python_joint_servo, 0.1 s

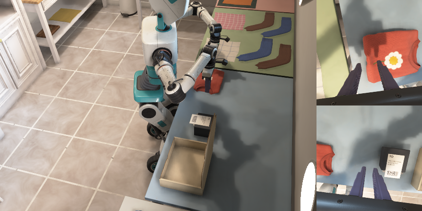R joints 129 81 -104 131 -69 104 72, 300 -329 217, 0 0 -100, -34 -94 0, 20. L joints 86 37 -89 111 -88 82 -125, 398 87 81, -6 -16 -99, -31 -94 17, 45. Torso joints 311. Base. Camera 64 -1725 1452, -3 72 -69, 100 -2 -7
right.servo_j([2.248, 1.410, -1.815, 2.280, -1.209, 1.822, 1.251])
right.gripper.move(0.020)
left.servo_j([1.504, 0.640, -1.556, 1.931, -1.531, 1.430, -2.178])
left.gripper.move(0.045)
torso.move(0.311)
base.move(0.000, 0.000, 0.000)

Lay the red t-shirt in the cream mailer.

left.servo_j([1.503, 0.626, -1.565, 1.941, -1.552, 1.428, -2.154])
left.gripper.move(0.048)
